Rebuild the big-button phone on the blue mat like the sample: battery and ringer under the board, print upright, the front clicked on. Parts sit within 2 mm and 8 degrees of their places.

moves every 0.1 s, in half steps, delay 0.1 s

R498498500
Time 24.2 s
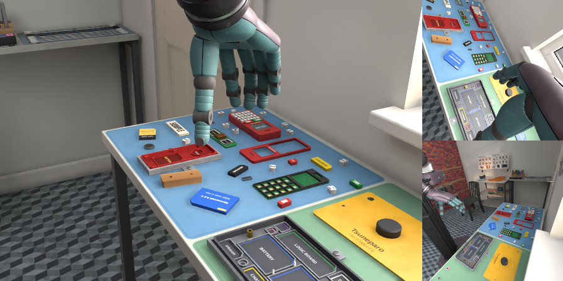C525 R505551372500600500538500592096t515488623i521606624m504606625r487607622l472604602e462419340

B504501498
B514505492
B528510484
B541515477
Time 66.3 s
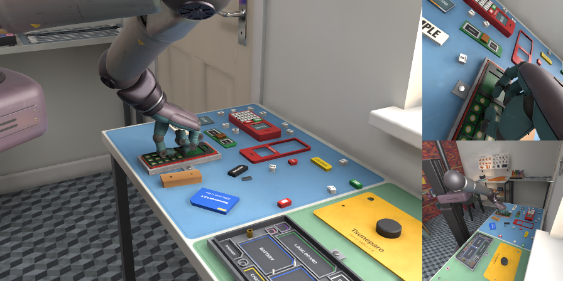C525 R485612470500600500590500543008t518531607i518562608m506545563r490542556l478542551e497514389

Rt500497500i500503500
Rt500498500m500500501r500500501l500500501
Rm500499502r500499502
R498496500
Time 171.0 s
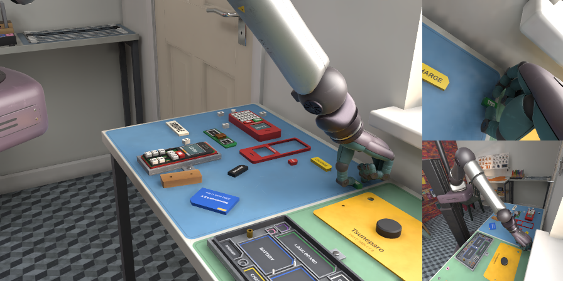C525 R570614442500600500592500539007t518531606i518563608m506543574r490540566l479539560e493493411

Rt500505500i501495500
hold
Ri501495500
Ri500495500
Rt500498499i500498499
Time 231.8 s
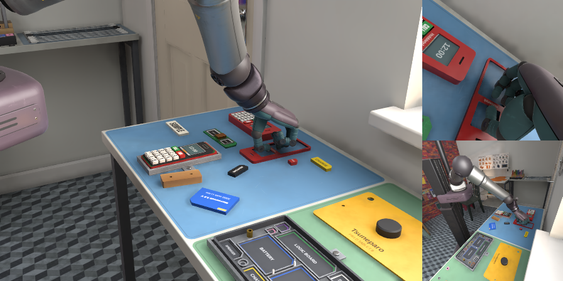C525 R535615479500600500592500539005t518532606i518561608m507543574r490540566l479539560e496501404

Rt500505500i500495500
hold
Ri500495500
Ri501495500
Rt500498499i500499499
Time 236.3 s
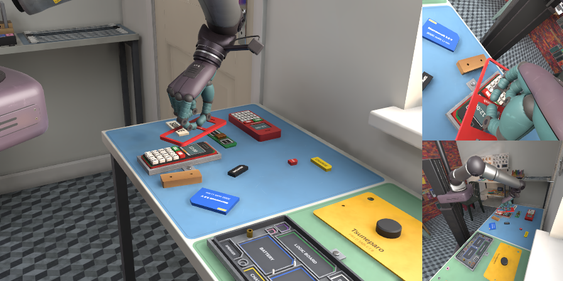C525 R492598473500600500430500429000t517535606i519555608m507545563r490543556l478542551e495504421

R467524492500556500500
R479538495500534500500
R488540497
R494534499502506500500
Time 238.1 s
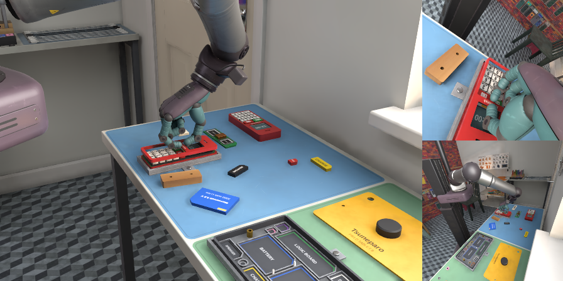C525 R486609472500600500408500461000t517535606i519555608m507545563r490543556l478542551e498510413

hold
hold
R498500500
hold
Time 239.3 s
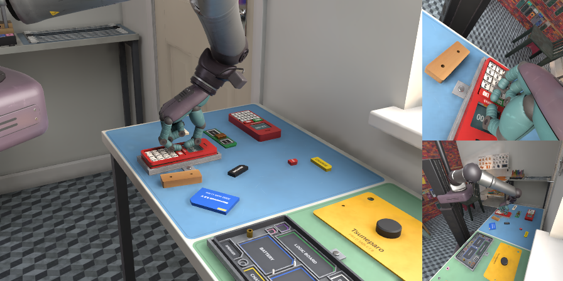C525 R486610472500600500408500461000t517535606i519555608m507545563r490543556l478542551e498511414

Rt500501499i500499499
Rt500499500i500501500
Rt500496500i500504500
Rt500496500
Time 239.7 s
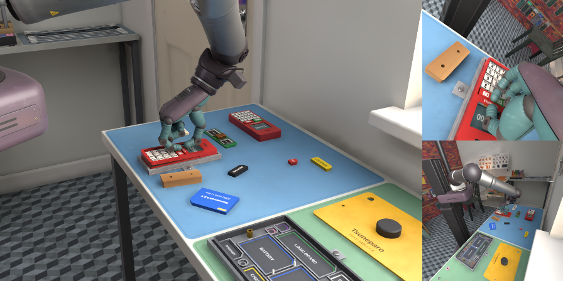C525 R486610472500600500408500461000t517535606i519556608m507545563r490543556l478542551e498511414

Rt500498500i499503500
Ri499503500m500499504r500499502l500500502
R499494498t500501500m500500506r500496504l501498505
R500488498m500500506r500498506
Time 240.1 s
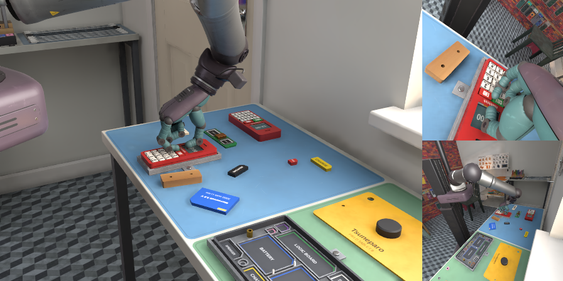C525 R486610472500600500408500461005t517532606i518561608m507544566r490542557l478542552e498511414

R500478500m500500506r500499504l500499502
R500470500r500500502l501499503
R498466500m499499503r500500502
R499466498m499500502r500500502l501499503
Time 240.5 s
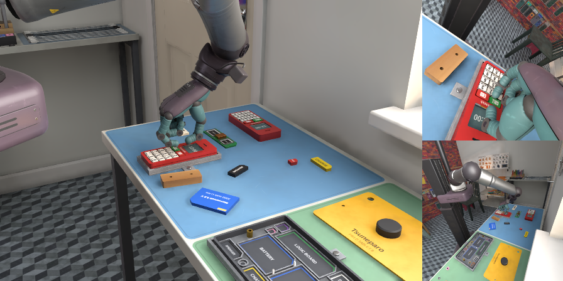C525 R486607472500600500408500461005t517533606i518562608m507544572r490540562l479540557e498509413

R500470498r500500502l500500502
R500478500r500500502
R500486500r500500502
hold
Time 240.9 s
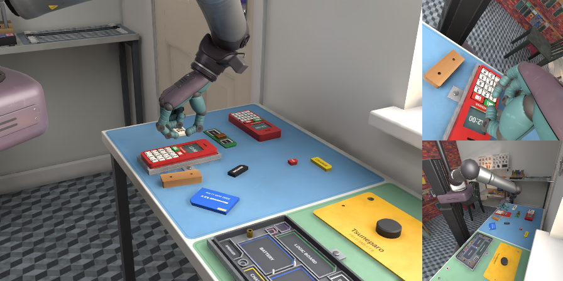C525 R486603472500600500408500461005t517533606i518562608m506543574r490540565l479539559e497506412

hold
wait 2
Rt505502502i499504503m500500502
Rt526515502i498524510m500502518r500499508l500500501
Rt542531494i501549508m498534548r498512538l499501519
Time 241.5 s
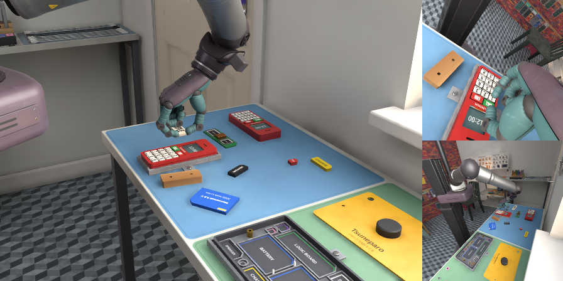C525 R486602472500600500408500461005t519533607i518563609m506543574r490540566l479539560e497506412

Rt540546480i504567490m497587540r493557552l492525542
Rt518551470i509549484m499603504r493599523l482569532
Rt494542472i508523486m501571478r495587491l482580502
Rt488524484i506509492m501518489r500537486l489546489
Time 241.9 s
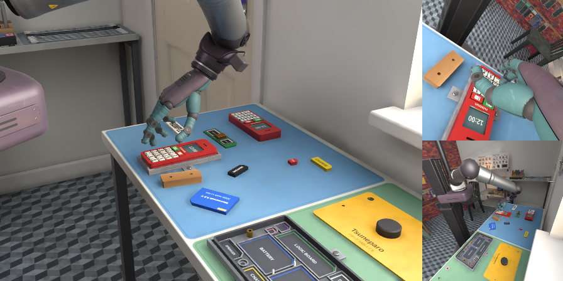C525 R486602472500600500408500461034t569580591i521632608m503625622r484598621l471568603e497506412

Rt493508494i501502499m501500500r500508493
Rt497492506i494477518m500477514r500489507l499500500
Rt493476512i491443528m500427511r502452515l501483509
Rt483463511i493421519m501408480r506413493l511441505
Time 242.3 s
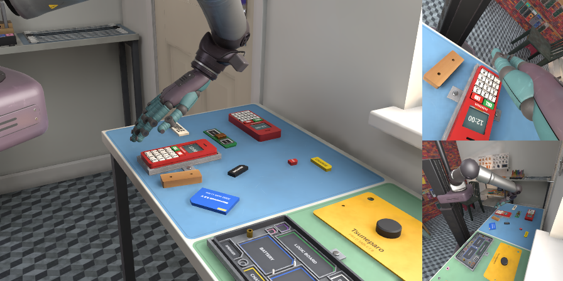C525 R486602472500600500408500461021t557601577i524634607m504640613r483635606l460615592e497506412

Rt471456500i497439505m502430455r506421456l517427476
Rt474465494i500468497r503458449l513450459
Rt483479495l508485466
Rt494494498i500498500m500498493l503499489
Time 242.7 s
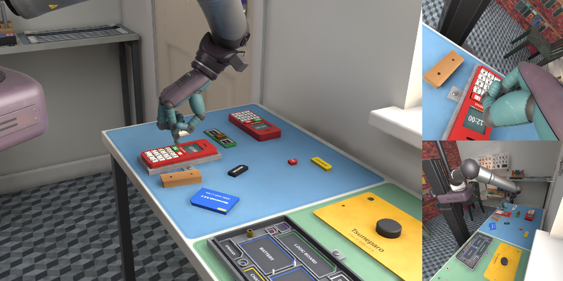C525 R486602472500600500408500461000t530553584i516555626m506545583r489540576l475540574e497506412

Rt497497498i501495499m500500494r500500497l501500495
R498502500m500500496
R498508500t498498499l500500498
R496514499
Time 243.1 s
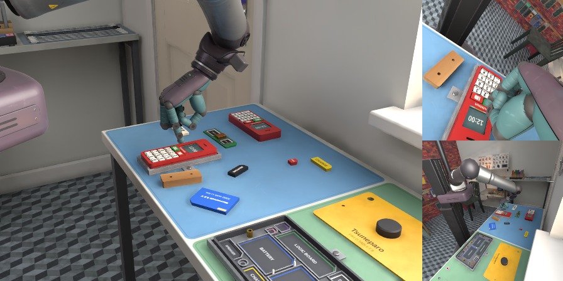C525 R486602472500600500408500461000t522545580i517549625m506544574r490540566l478539560e497506412

R496518499
R496516499
R498512500
R498508500
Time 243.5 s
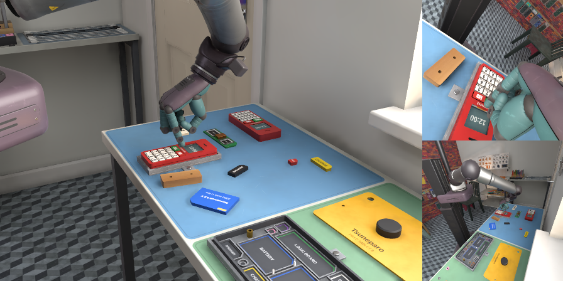C525 R486605472500600500408500461000t521544580i517548625m506544574r490540566l478539560e497507413

hold
hold
hold
hold
R498502500
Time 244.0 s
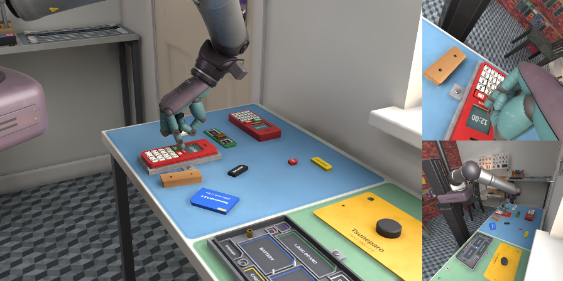C525 R486606472500600500408500461000t521544580i517548625m506544574r490540566l478539560e497508413

R498508500
R498514500
R498516500
R500518500
R502520500i499501500
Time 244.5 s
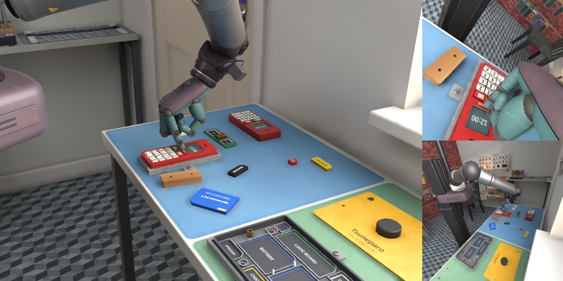C525 R486606472500600500408500461000t521544580i518547624m506544574r490540566l478539560e498508413

R502518500i499501500
R502520500i499500500
hold
hold
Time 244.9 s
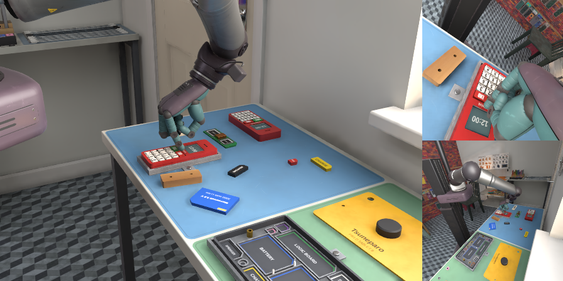C525 R485607472500600500408500461000t521544580i518546624m506544574r490540566l478539560e498509413

Ri499503501
Ri499504501
hold
hold
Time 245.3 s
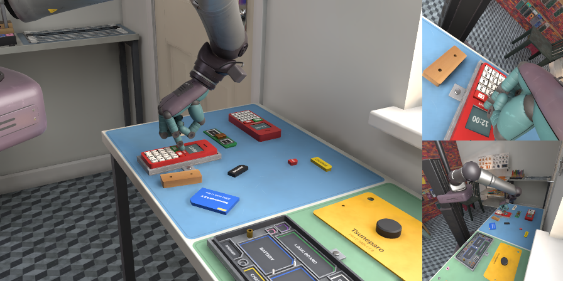C525 R485607472500600500408500461000t521544580i518546624m506544574r490540566l478539560e498509413

Ri499503501
R500498500500500500500
R502496500i499504501
R502484500500502500500i499505502
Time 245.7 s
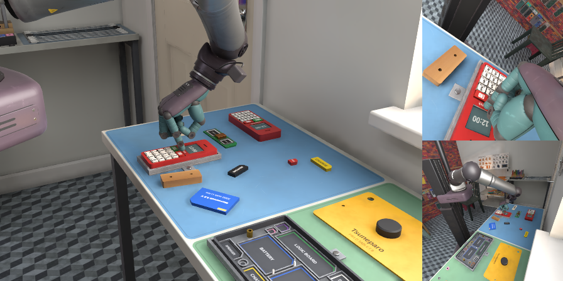C525 R485607472500600500408500461000t521544580i518546624m506544574r490540566l478539560e498509414

R499464498i499505502
R491442494i499505502
R482424490500500498500i499500500
R475418486i500497499
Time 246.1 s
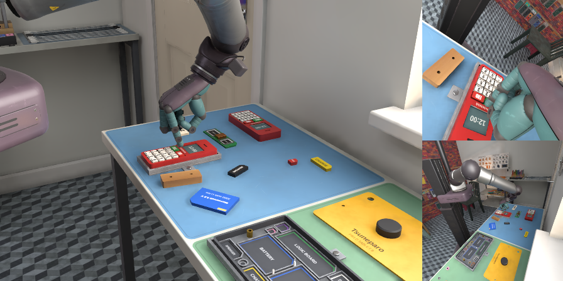C525 R486603472500600500408500462000t521544580i517551626m506544574r490540566l478539560e497506412

R469418484
R469430484
R473446485
R480464489
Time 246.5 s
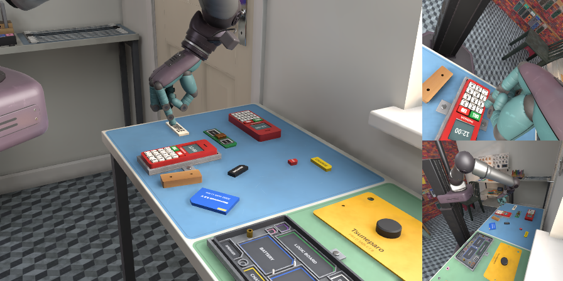C525 R481590470501600500408501462000t521544580i517548625m506544574r490540566l478539560e495496408

hold
hold
hold
hold
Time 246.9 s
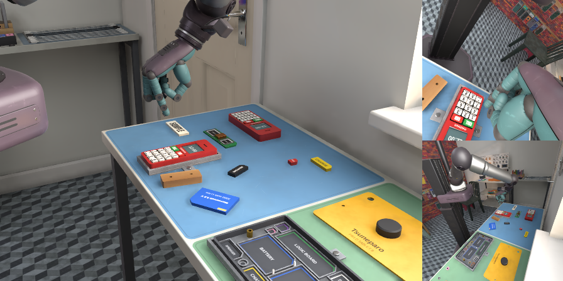C525 R479586469501600500408501462000t521544580i517548625m506544574r490540566l478539560e494493406

hold
hold
hold
hold
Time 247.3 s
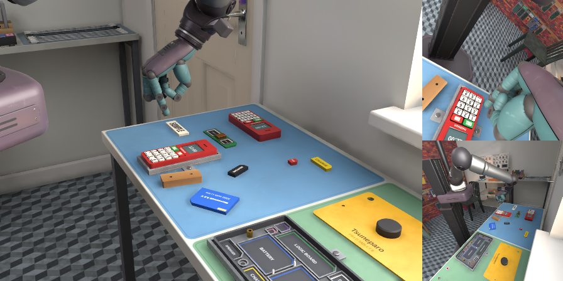C525 R479586469500600500408500462000t521544580i517548625m506544574r490540566l478539560e494493406

hold
hold
hold
hold
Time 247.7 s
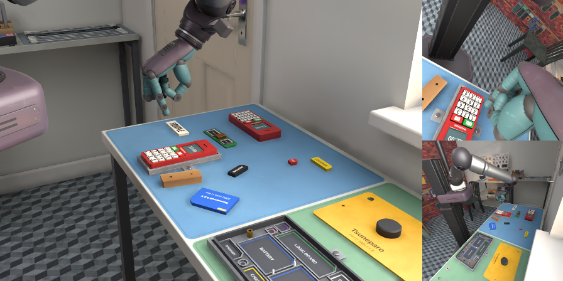C525 R479586469500600500408500462000t521544580i517548625m506544574r490540566l478539560e494493406

done
